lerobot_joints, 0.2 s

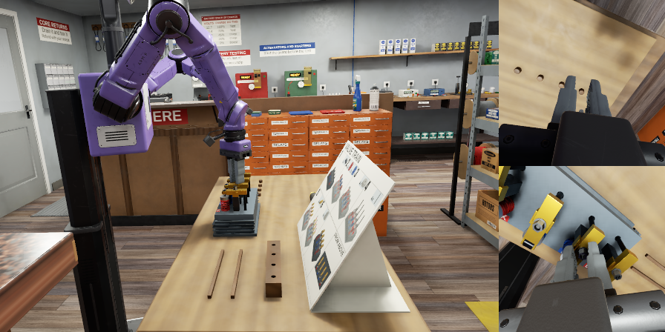R joints 147 30 16 129 -49 -46 32, 391 -226 163, 0 0 -100, 53 -85 0, 17. L joints 130 43 43 119 -51 -74 -104, 434 183 196, 0 0 -100, 7 100 0, 17. Torso joints 828. Base. Camera 231 -1293 474, 18 95 -25, 98 -20 -5
{"right_j1.pos": 147.0, "right_j2.pos": 30.5, "right_j3.pos": 15.9, "right_j4.pos": 128.8, "right_j5.pos": -49.0, "right_j6.pos": -46.1, "right_j7.pos": 31.7, "right_grip.pos": 18, "left_j1.pos": 129.5, "left_j2.pos": 43.1, "left_j3.pos": 43.1, "left_j4.pos": 119.0, "left_j5.pos": -51.2, "left_j6.pos": -73.8, "left_j7.pos": -103.9, "left_grip.pos": 18, "t1.pos": 827.7, "forward.pos": 0.0, "left.pos": 0.0, "turn_left.pos": 0.0}

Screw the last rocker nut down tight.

{"right_j1.pos": 143.8, "right_j2.pos": 38.8, "right_j3.pos": 20.7, "right_j4.pos": 128.8, "right_j5.pos": -54.9, "right_j6.pos": -54.6, "right_j7.pos": 2.9, "right_grip.pos": 18, "left_j1.pos": 129.6, "left_j2.pos": 43.1, "left_j3.pos": 43.1, "left_j4.pos": 119.0, "left_j5.pos": -51.0, "left_j6.pos": -73.9, "left_j7.pos": -103.9, "left_grip.pos": 18, "t1.pos": 827.1, "forward.pos": 0.0, "left.pos": 0.0, "turn_left.pos": 0.0}
